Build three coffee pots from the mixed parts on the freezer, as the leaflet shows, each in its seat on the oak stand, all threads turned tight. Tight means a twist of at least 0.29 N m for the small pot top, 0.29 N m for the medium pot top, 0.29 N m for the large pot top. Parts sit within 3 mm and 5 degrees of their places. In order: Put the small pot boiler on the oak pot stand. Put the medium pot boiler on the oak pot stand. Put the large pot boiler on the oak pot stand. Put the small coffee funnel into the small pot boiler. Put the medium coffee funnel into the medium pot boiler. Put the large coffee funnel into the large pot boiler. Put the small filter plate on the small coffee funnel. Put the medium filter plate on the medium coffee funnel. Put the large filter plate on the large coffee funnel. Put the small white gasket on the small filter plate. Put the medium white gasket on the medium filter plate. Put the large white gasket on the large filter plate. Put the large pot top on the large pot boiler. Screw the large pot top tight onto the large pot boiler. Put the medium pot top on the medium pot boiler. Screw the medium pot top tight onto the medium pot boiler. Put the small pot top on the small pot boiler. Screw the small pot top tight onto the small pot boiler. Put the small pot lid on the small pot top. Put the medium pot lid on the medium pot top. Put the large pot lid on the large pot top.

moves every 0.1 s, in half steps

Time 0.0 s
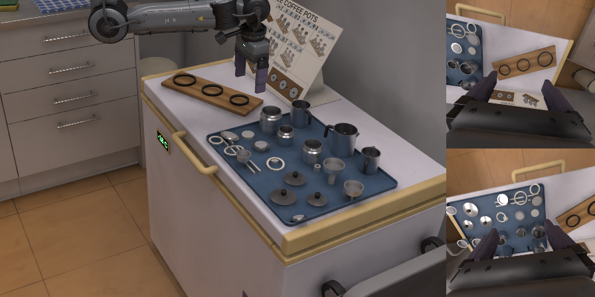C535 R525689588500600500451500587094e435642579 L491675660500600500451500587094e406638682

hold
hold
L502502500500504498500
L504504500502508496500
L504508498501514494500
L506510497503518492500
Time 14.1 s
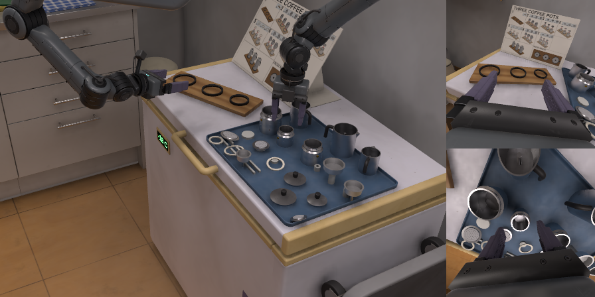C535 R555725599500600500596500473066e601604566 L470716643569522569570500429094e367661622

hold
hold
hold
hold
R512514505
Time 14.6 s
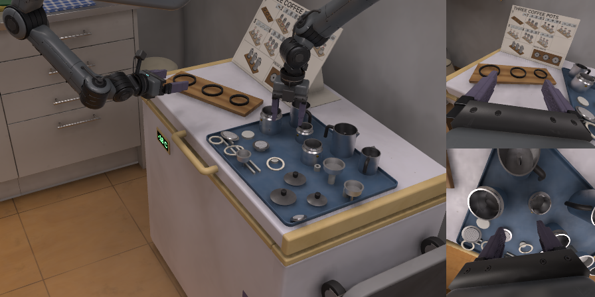C535 R555725599500600500596500473066e601604566 L470716643569522569570500429094e367661622

R522530511
R519542508
R509548505
R503544500
R500534500
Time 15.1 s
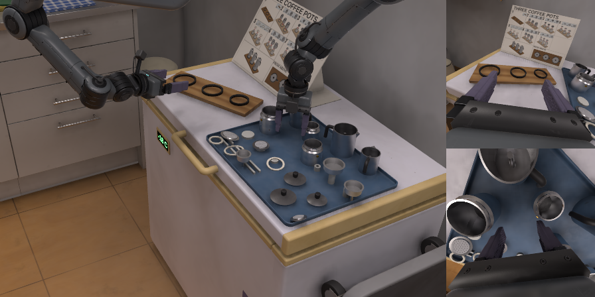C535 R558736601500600500596500473066e600609570 L470716643569523569570500429094e367661622

R500522500
R500514500
R500508500
hold
hold
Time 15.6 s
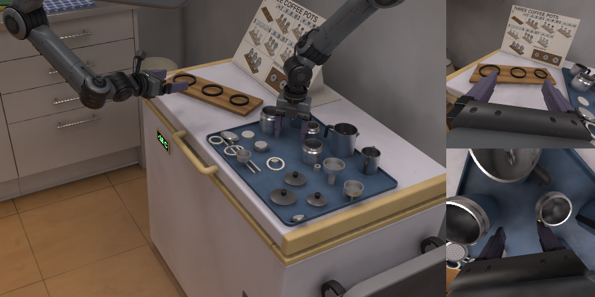C535 R558740601500600500596500473066e599612572 L470716643569522569570500429094e367661622

R500500500500502500474
hold
hold
hold
hold
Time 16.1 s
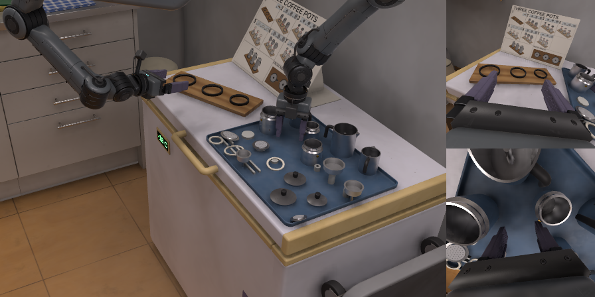C535 R558740601500600500596500472051e599612572 L470716643569522569570500429094e367661622

hold
hold
hold
R500500500500500500526
hold
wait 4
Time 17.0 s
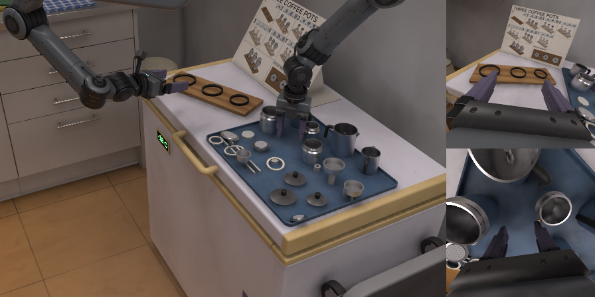C535 R558740601500600500596500472062e599612572 L470716643569522569570500429094e367661622

hold
hold
R500488500
R500466500
R503450500
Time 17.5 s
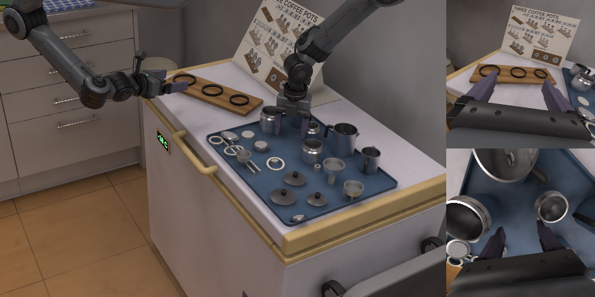C535 R558736600500600500596500472066e600610570 L470716643569522569570500429094e367661622

R503444500
R500452500
R499466502
R497480500
R500492500
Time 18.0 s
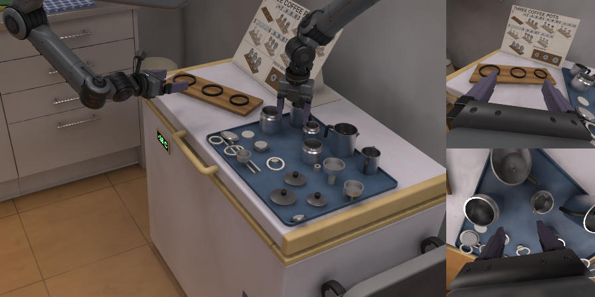C535 R558725601500600500596500472066e602603565 L470716643569522568570500429094e367661622

R500498500
hold
hold
hold
R504476501500498500500
R516454506500496500500
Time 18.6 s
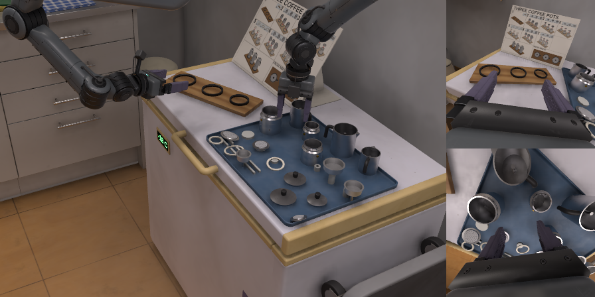C535 R559721601500600500596500473066e602602564 L470716643569522569570500429094e367661622

R551460517501488498500
R579480524498480499500
R569512524500482500500
R543538515500490500500
R516540506500496500500
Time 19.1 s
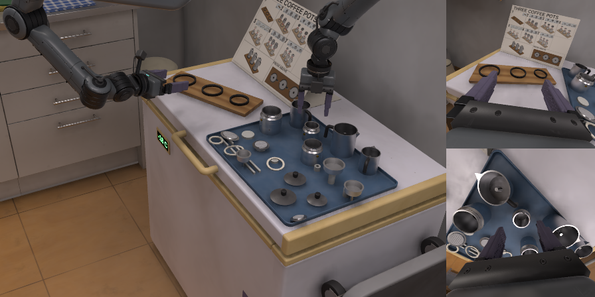C535 R574722606500600500599500485066e602598561 L470716643569522569570500429094e367661622

R506528502
R503514500
hold
hold
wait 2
R498518499
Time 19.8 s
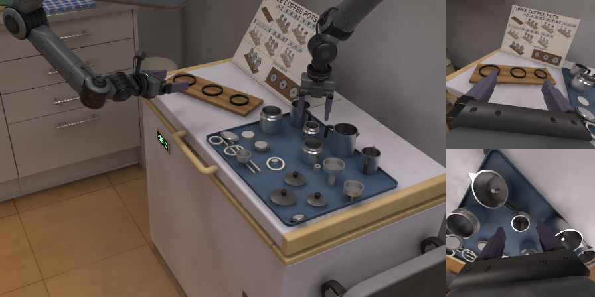C535 R574725606500600500599500486066e602600563 L470716643569522569570500429094e367661622

R498536499e498518524
R498546499
R500546503500500500500
R498540499
R500530500
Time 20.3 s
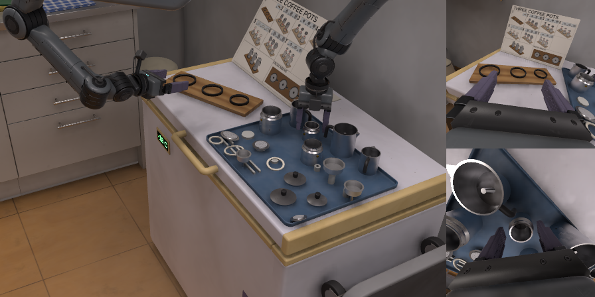C535 R574736606500600500599500486066e601606569 L470716643569522569570500429094e367661622

R500520500
R501514498
R500508500
hold
hold
R502500501500500500474
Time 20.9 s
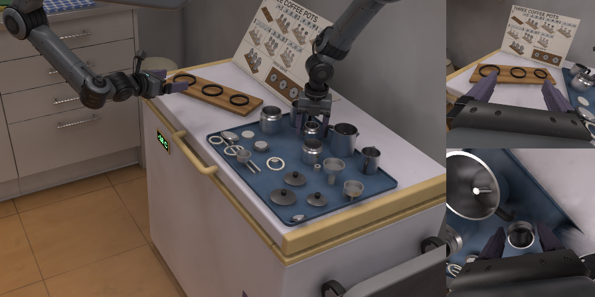C535 R574740605500600500599500485066e600608571 L470716643569522569570500429094e367661622

hold
hold
hold
hold
hold
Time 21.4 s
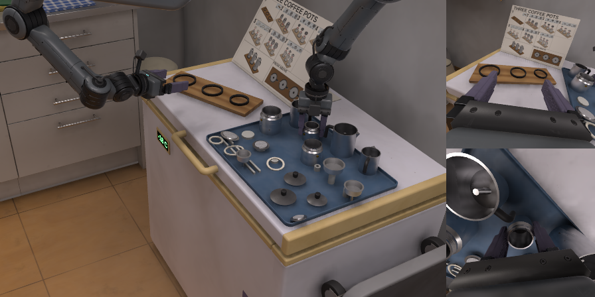C535 R574740606500600500599500485052e600608571 L470716643569522569570500429094e367661622

hold
hold
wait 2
R498472499
R500442500
R502416501
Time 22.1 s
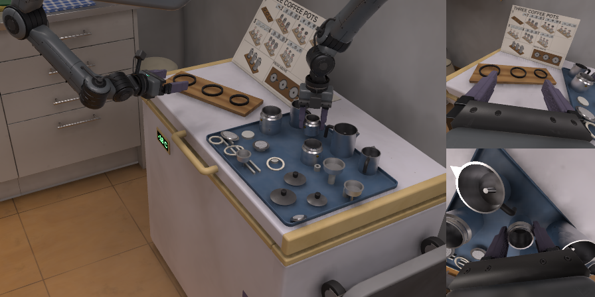C535 R574731606500600500599500485051e601604567 L470716643569522568570500429094e367661623

R499402502499504502500
R488404511499518502500
R474422525500538500500
R455458541500564500500
R442492554500586500500
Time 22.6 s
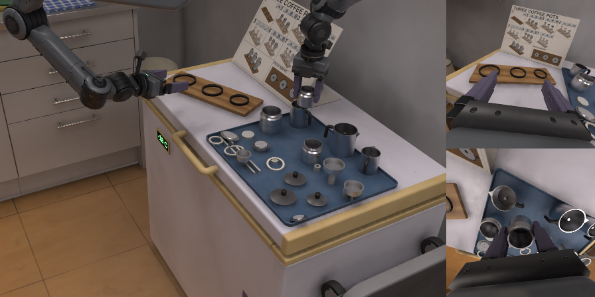C535 R567712612500600500586500449051e602597562 L470716643569522569570500429094e367661622

R436506561500596500500e498536581
R434508560500600500500
R436506561500602500500
R433506562499602502500
R432506563499604502500
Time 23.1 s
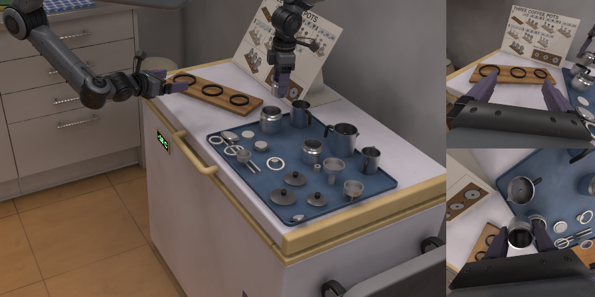C535 R551714628500600500517500401051e599608585 L470716643569522569570500429094e367661622

R432506563500606500500
R432508563500604500500e459540580
R432508563500604500500e455536579
R435506563500602500500
R436506558500598500500
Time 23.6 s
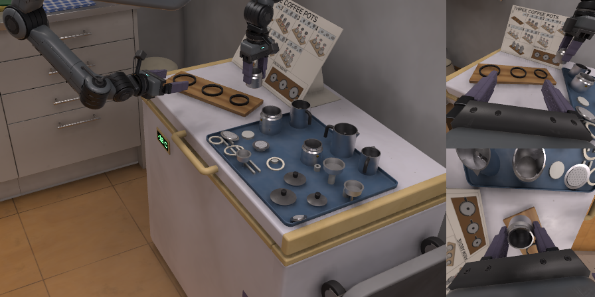C535 R530716647500600500420500440051e588620606 L470716643569522569570500429094e367661622

R443512549500586500500
R455520541500570500500
R474536525500546500500
R487550513500524500500
R496544505
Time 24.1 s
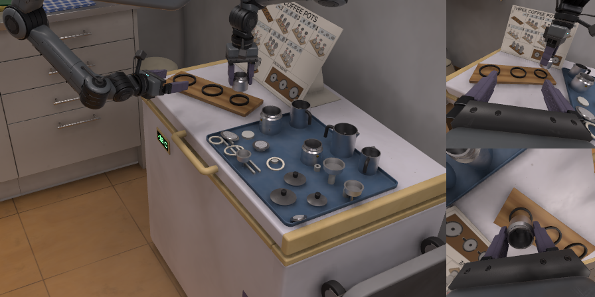C535 R521726655500600499401500483051e576629615 L470716643569522569570500429094e367661622

R499530502503502500500
R502514501
hold
hold
hold
hold
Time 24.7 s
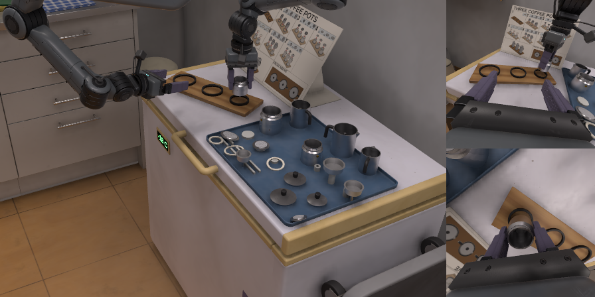C535 R521729655500600501401500483051e576631614 L470716643569522569570500429094e367661622

R500514500499498502500
R500528503e492504506
R500532503500498500500
R500526503
R501520498
